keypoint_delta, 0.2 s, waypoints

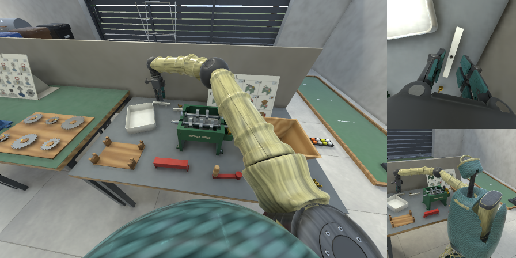R -246 529 848, 0 100 -1, 16 1 99, 36. Base. Head -19 46. Camera 601, 0 72 70, 100 0 0

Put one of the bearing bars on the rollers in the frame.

R498526499 B500500500
